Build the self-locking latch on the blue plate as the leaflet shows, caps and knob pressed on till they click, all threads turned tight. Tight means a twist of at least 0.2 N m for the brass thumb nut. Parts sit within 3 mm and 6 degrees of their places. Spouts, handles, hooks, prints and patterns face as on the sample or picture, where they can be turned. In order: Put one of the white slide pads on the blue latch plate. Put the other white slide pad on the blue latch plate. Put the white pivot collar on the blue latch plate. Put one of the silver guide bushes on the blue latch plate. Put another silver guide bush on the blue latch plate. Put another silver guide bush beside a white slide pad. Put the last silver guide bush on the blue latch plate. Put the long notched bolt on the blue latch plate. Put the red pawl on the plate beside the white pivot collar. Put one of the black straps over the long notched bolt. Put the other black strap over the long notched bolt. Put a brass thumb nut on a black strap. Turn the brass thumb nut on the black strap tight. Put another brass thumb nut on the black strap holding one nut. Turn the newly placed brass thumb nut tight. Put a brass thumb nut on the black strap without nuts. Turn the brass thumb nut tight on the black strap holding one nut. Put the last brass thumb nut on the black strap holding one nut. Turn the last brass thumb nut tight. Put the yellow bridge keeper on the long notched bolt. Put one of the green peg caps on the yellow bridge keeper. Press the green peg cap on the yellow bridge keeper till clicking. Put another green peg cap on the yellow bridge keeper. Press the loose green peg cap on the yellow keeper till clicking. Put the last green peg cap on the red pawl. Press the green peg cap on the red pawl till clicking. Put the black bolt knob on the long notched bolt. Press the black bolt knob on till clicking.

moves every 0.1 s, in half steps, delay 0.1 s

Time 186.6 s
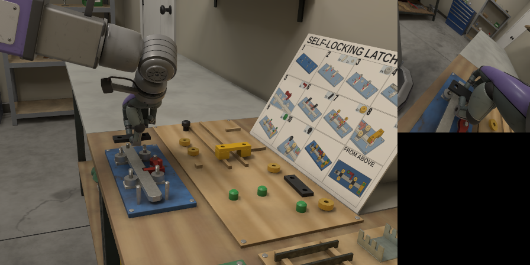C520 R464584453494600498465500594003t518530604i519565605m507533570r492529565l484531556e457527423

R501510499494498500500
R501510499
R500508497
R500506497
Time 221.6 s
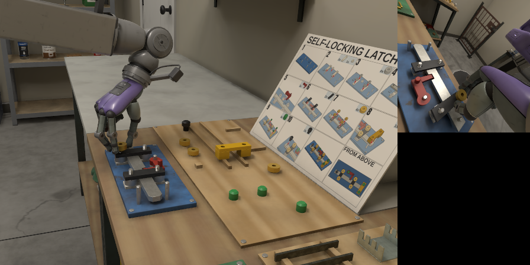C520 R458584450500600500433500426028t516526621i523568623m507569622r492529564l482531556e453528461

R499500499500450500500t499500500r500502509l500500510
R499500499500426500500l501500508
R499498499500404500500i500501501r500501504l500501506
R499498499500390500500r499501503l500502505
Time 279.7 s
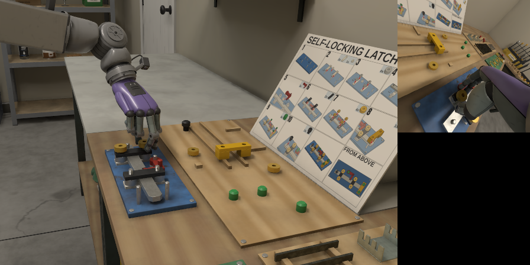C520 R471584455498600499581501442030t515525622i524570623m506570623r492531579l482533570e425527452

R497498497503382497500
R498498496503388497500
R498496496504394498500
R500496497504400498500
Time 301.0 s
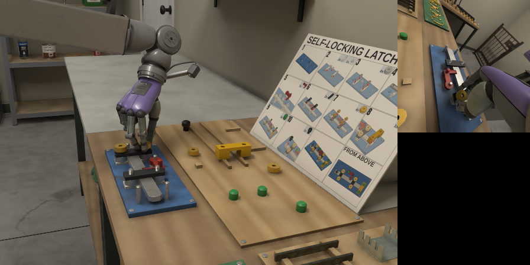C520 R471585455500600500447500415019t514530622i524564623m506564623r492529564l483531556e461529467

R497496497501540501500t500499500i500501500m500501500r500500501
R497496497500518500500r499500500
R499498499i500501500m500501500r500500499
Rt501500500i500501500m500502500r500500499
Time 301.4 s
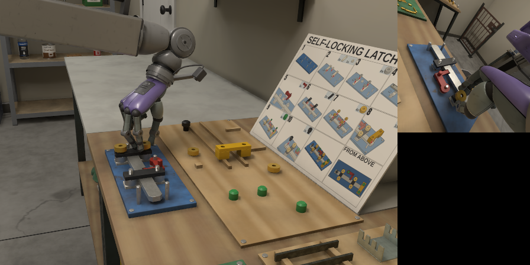C520 R471585455500600500432500427022t514528622i524565623m506565623r492529564l483531557e465529465

R500500500500500500500t501497500i500504500m500504500
R499498499
Rr500500501l500500501
Rr499501505l500500502
R500498497500494500500m500501500r499501506l500500509
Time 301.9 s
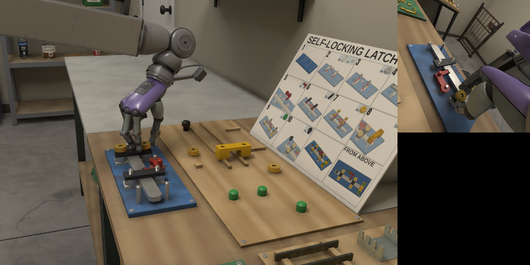C520 R471585455500600500432500427029t515525622i524569623m506569623r492529564l483531557e465529465

R501498499500482500500l500501510
R500500500500462500500r500502508l500500506
R497500500500438500500i500501500r500502507
R497498500500414500500r500501504l500501502
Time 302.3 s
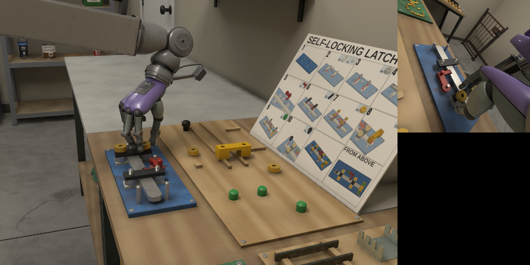C520 R471585455500600500441500419029t515525622i524569623m506570623r492530572l482531565e463529467

R499498499500396500500r500501503l500501505
R499498499501386499500
R499498499501382499500l500501504
R497498500500382497500
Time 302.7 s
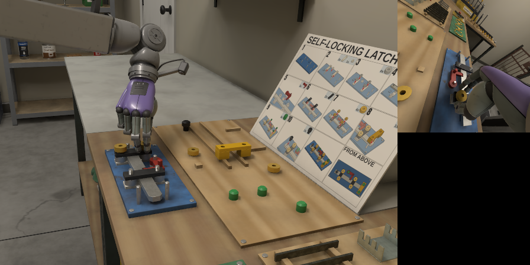C520 R471585455499600500501500400030t515525622i524570623m506570623r492532578l482532569e447529468

R497498500499382499500
R497498500501380499500
R499498499501380499500
R497498497501382499500
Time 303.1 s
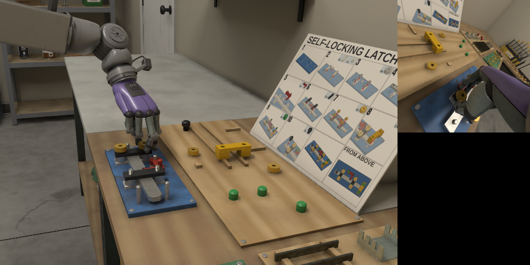C520 R471585455499600500572501431030t515525622i524570623m506570623r492532578l482532570e428528458

R497498497501382499500
R497498497503386500500
R498498496504392498500
R500496497504400498500
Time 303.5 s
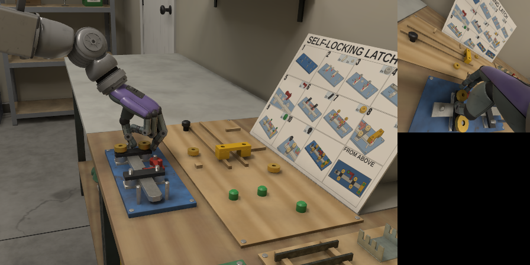C520 R470585455498600499600502502030t515525622i524570623m506570623r492532578l482532570e422527440

R501496496504402498500
R501496496504400498500
R500498497503394500500
R501498499503388500500
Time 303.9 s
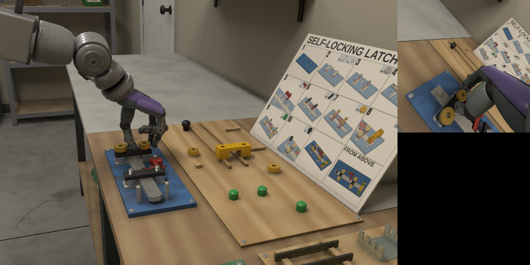C520 R470585455500600499577501564030t515525622i524570623m506570623r492532578l482532570e429527426

R501496499503384500500
R501496499504382501500
R499496499503380503500
R500498497500380503500
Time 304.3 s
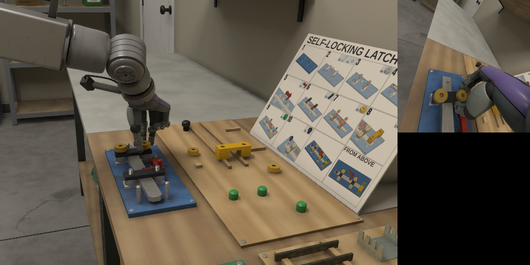C520 R470585455501600499502501600030t515525622i524570623m506570623r492532578l482532570e452528421

R501498499500382503500
R501498499500382503500
R500498500500382503500
R499496499500382503500
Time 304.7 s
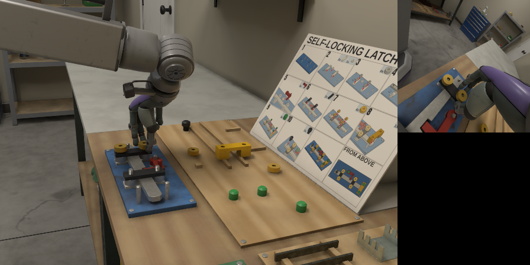C520 R471585455501600500430501572030t515525622i524570623m506570623r492532578l482532570e470529432

R500496500499390504500
R501496499497404503500t500502500i500499500m500499500
R500498500499430501500t500505500i500495500m500495500
R499496499499454501500t500505500
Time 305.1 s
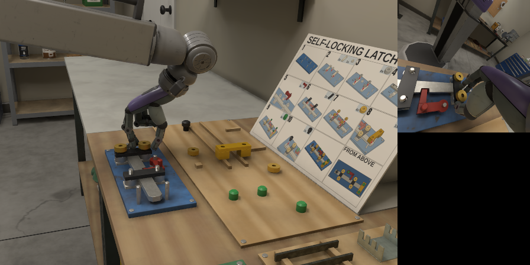C520 R471585454500600500401500517030t515525622i524570623m506570623r492532578l482532570e475529444

R499498499499476501500t500505500i500494500m501495500
Rt500500499i500495500m501495500
Rt500505498i499498499m500498499r500499499
R499498499500500500500t501508497i499498499m500497498r500499496l501499496
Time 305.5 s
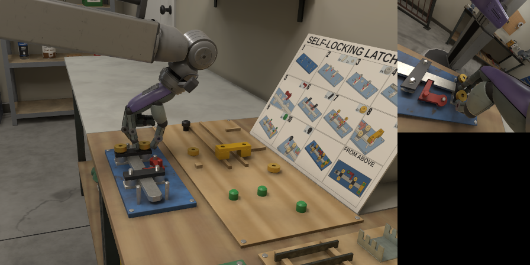C520 R471585454500600500400500495021t515528622i524564623m507565623r492532578l482532570e475529450

Rt501510497i499498499
R499498499500504500500t501509498r500499496l502499496
R499498499500514500500i499497499m500496499r500499496l501499496
R499496499500530500500r500499496l501499496
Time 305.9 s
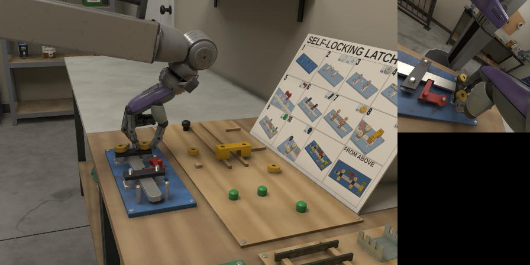C520 R471585454500600500400500495020t515529621i524564623m507565622r492531575l483531566e475529450

R499496499501554499500r500499496l501499496
R499498499501578499500r500499496l501500496
R496498499500600500500i500496500r500499496l501500497
R497498500500612500500t502510497i500495499m499495498r500499496l500500497
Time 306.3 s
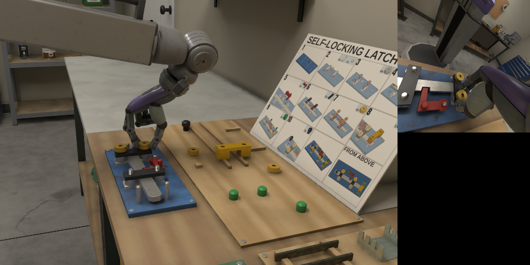C520 R471585455500600500404500527020t515530622i523565623m507565623r492530571l484530562e475529442

R497498500500618500500t502511497m499494498r500499496l500500498
R499498499501618499500t502512496i499495499r500499496l500500498
R497498500501618499500m500495498r500500496l500501498
R497498500501620499500
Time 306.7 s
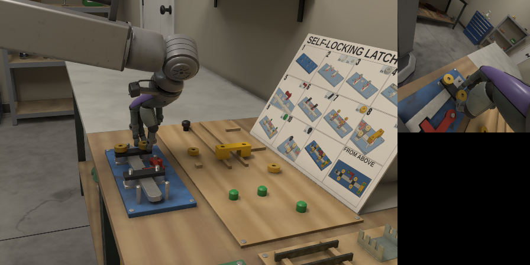C520 R471585455499600499458501591019t515530622i524564623m506564622r492528566l483530558e460529423

R497498500501618499500
R499498499500618497500
R497498500500618497500
R497498500500616497500
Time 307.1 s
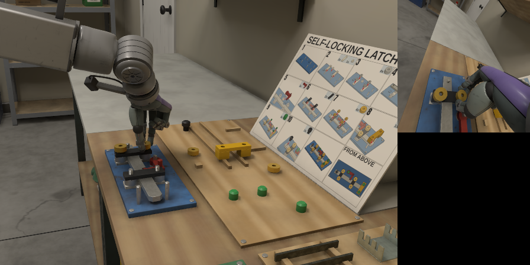C520 R471585455499600499535501594019t515530622i524564623m506564622r492529565l483531556e439528421

R499498499500610497500
R499498499498602496500
R497498500497598497500
R497498500499600499500
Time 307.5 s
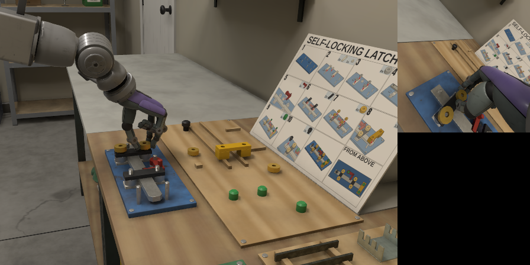C520 R470585455499600500588501547019t514530621i524565623m506564622r492529565l483531556e425527430

R500498500499604499500
R500498500497610497500
R500496500497616497500t503510497i499493498r499500498
R501496499497620497500
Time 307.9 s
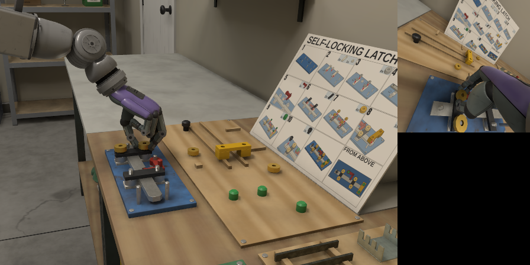C520 R470585455499600501599501488019t514530621i524565623m506565622r492529565l483531556e422527442

R501496499497620500500
R501496499497618500500
R500496497497618500500
R500496497499618501500
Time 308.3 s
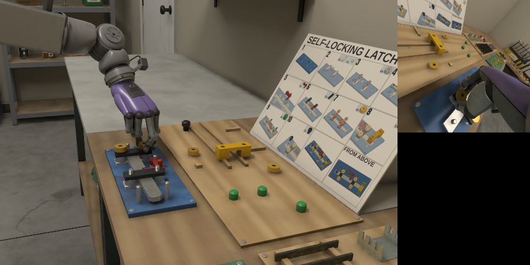C520 R471585455500600501561501421019t514530622i524564623m506564622r492529564l483531556e430528460

R500496497497618503500
R500496497497620503500t505512496i499495499
R500496497499612501500
R499496499500600503500
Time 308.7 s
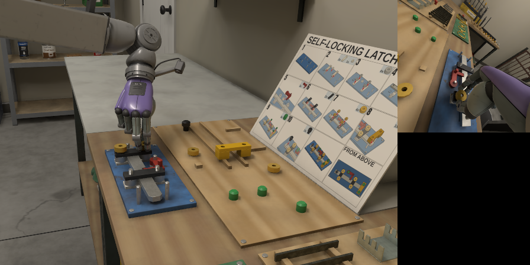C520 R471585455501600500477500403019t514530622i524563622m506565622r492529564l483531556e454529469

R499496499500580503500t502506499i499498500m500497499r500500499
R499498499500554503500t500499500i500499500m500501500r500500501
R500498497500532503500i500499499r499500500
Rt501499500i500500499m500502500r500500499
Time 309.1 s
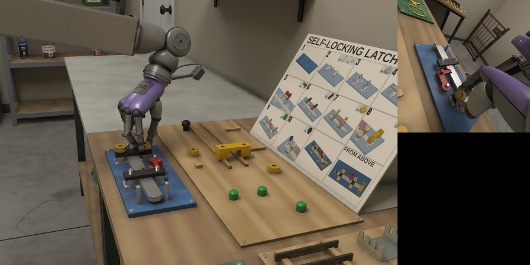C520 R471585455500600500437500423019t512529622i524564623m506564622r492529564l483531556e463529466

R500498497500504500500t501499500i500501500m500502500r500500499
Rt501499500i500502500m500502500r501500500l500500501
Rt502497500i500503500m500503500r500500501
R500498500500498500500i500502500
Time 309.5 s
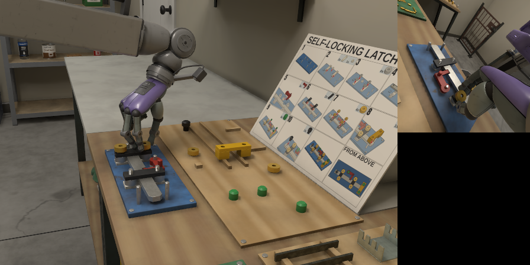C520 R471585455500600500432500427024t512527622i524565623m506566622r492529565l483531556e465529465

R500498500500490500500r499500500
R499498499500476500500t501500500i500501500r500500503l500500502
R499498499500452500500i499502500m500501500r500501506l500499506
R499498499500428500500l500501510
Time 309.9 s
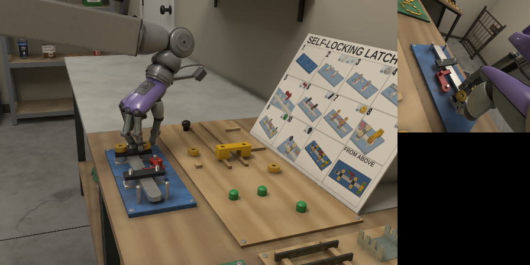C520 R471585454500600500440500420028t514525622i524567622m506569622r492528567l482531558e462529467

R499498501500406500500r499502508l500501507
R497498500500392500500i500501500r500501503l500500505
R497498500501382499500t501500500r500501503l500500505
R499498499501380499500r500501503l500500504
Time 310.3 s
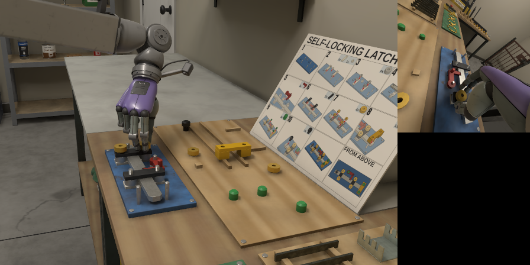C520 R471585455499600500489500401029t514525622i524569622m506569622r491530574l482531566e450529469

R499498499500380497500
R499498499500382497500l500501502
R497498500501380499500
R497498500501380499500
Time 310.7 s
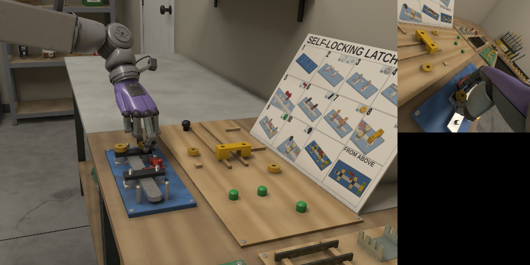C520 R471585455499600500571500430029t515525622i524569622m506569622r492531578l482532570e427528456

R496500499501382499500
R497498497501382499500
R497498497501388499500
R498496496504396498500
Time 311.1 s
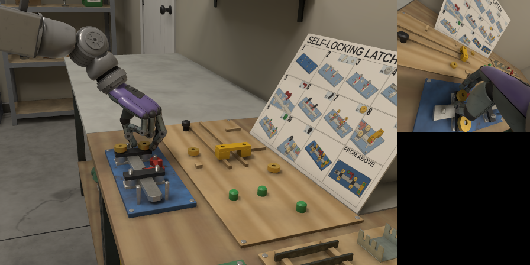C520 R470585455499600499600501501029t515525622i524569622m506569622r491531578l482532570e422527438

R500498497504402498500
R501496496504402498500
R500498497503398500500
R500498497503390500500
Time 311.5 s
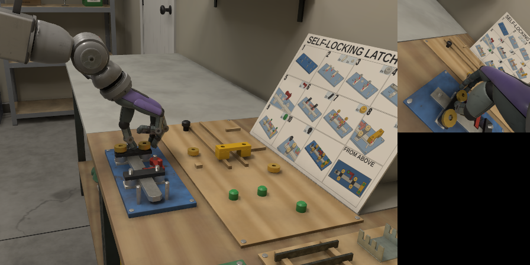C520 R470585455500600499578501563029t515525622i524569622m506569622r491531578l482532570e430527425

R501498499503388500500
R501496499504396501500
R500496500503414503500t500502500i500501500m500499500
R499496499501438501500t500505500i500497500m500495500
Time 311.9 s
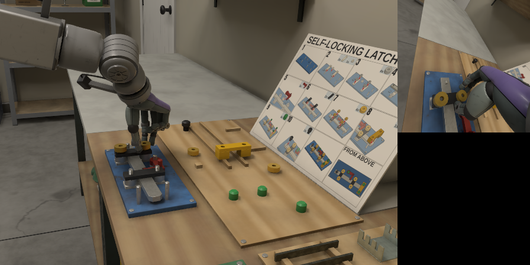C520 R470585455501600499519500598029t515525622i524569622m506569622r491531578l482532570e447528420

R499498499501460501500t500509500i500494500m500492500
Rt500504500i500491500m500496500
Rt500501500i500494500m500501500
Rt500512496i499499499m500495498r500499498l501500499
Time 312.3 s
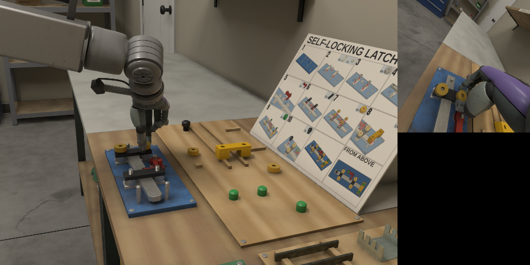C520 R470585455501600500495500600021t516529622i524564623m506565623r491531578l482532570e451528420

Rt502523491i498495498m499489496r500499496l501500497
Rt502524491l502499496
R500498500500502500500t501521491i499494498r500499496l502499496
R500496500500506500500t501523490i499492498m500489495r500499496l502500496
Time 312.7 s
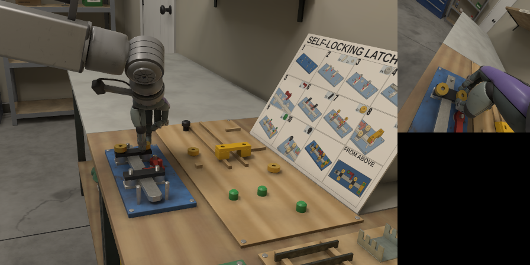C520 R470585455500600500495500600018t516531622i523564622m505564622r492530575l483531567e452528420

R500498500500516500500t502526488i499490497m500487494r500499496l501500496
R500498500500526500500r500499496l501499496
R500496500500534500500r500499496l501499496
R500496500500538500500r500499496
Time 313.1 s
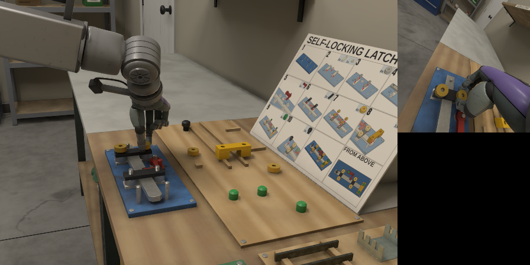C520 R470585454500600500506500600017t515532621i523563622m506565622r492529571l484530562e448528420

R501496501501540499500m499486494r500499496l500500498
R501498501501540499500i499492498m499485494r500499496l500501498
R501498501501540499500
R501496501499538499500
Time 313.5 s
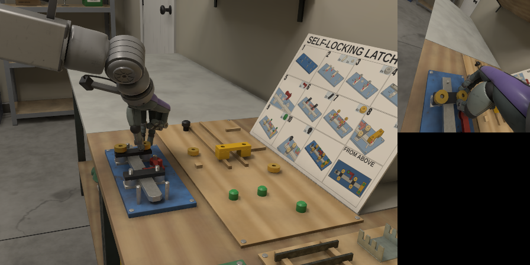C520 R470585455500600500531500595017t512532621i524562622m506565622r492528567l483530558e441528420

R503496500499530499500t507526488r500500497l500500499
R503496500500520500500
R501498499501512499500
Rt509526488i498494498m499484493r500501498
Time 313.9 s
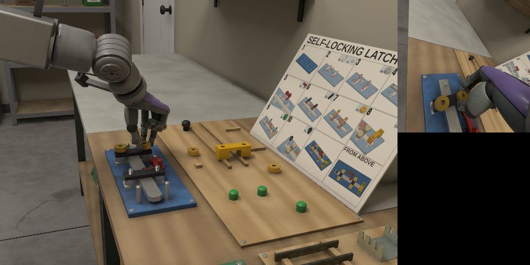C520 R470585455500600500546500589017t511532621i524561622m506566623r492528565l483531557e437528421

hold
hold
R504496498500506500500t510526488
R504496498500512500500
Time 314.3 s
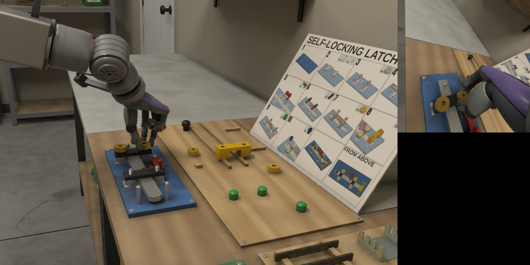C520 R470585455500600500548500588017t512532621i523562622m506566623r492529564l483531556e436528421

R503496500500522500500
R501496499500530500500
R500496500500536500500
R501496499501536499500
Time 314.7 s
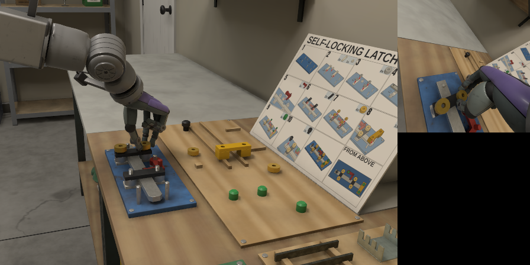C520 R470585455500600500557500582016t513532621i524562622m505565622r492529564l483531556e434528422

R501496499501528499500
R501496499500520500500t511526488i498491497
hold
R503496500499506499500
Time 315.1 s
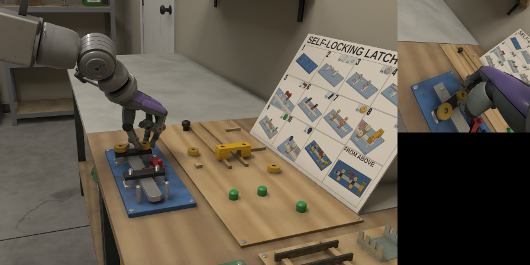C520 R470585455500600500571500570016t512532621i524562622m505565622r492529564l483531556e430528424

hold
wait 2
R501496499t507514495i498496499m500492497
Rt500501500i500501500m500501500r500499500
R501494499t500499500r501500500
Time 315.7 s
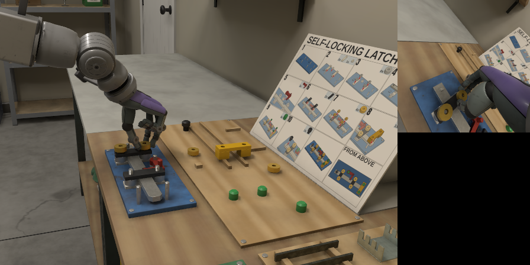C520 R470585455500600499572500569018t511531621i524562622m505565622r492528564l483531556e430527425

Ri500501500r500500499
R500494497t501500500m500501500r500501500
R500492497t501500499i500501500r499500500
R499486499t501497499i500504500m500504500
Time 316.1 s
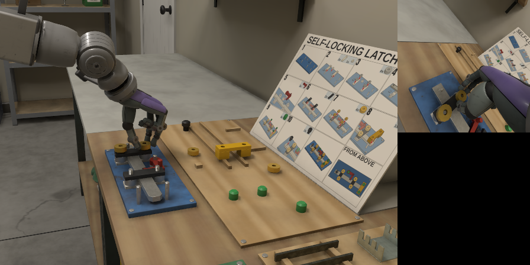C520 R470584455500600500573500569022t511529621i525565622m505567622r493529564l483531556e430527425

R501480499t501498499i500502500m500502500
R513472501500494500500t501494500i500506500m500504500r500500503l500500503
R531468505500486500500t502495501i499506501m501503500l500500508
R553474509501478501500r499502508l500500507
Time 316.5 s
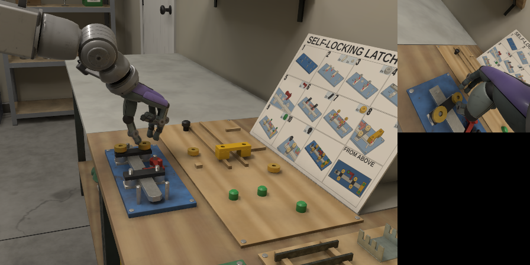C520 R472580455500600499571500570029t512525621i525569622m505570623r492528566l483530558e431524425

R570484514501470501500t502499501r499501506l500501509
R580494515500466500500
R581500516501466499500i500499500r500501503l500501505
R571506512501470499500r500501503l500502504
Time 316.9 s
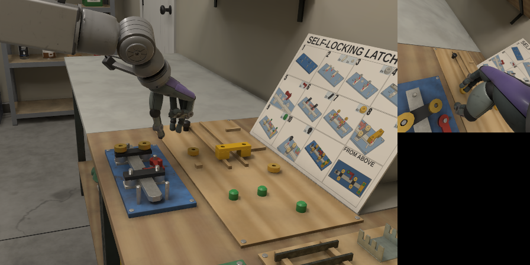C520 R486578458500600499556501583034t514523622i524573623m506572623r492530574l482531566e447522425

R557514510501474499500r500501503l500501502
R537516505500484500500r500501503l500501502
R520516502500492500500l500501502
R504510501
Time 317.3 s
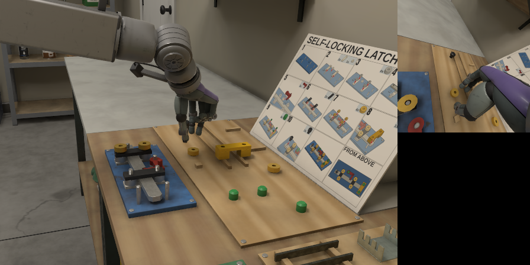C520 R496581460500600500542500591034t515523622i524572623m506572623r492531578l482532569e464525426

R500504500
hold
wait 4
R500504508
R500512517
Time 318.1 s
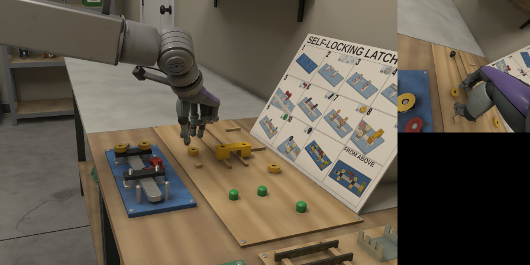C520 R496582460500600500542500591034t515523622i524572623m506572623r492531578l482533570e464526426

R501532525
R501546525
R502546518
R500534508t500502500m501499500
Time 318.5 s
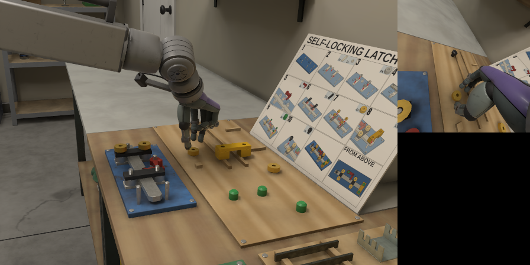C520 R497587464500600500542500591034t515523622i524572623m506572623r492531578l482533570e465531430

R500518500t500505500i500496500m501496500
R497508497t500508500i500492500m500492500
Rt500510500i500490500m500490500
Rt500504500i500496500m500496500
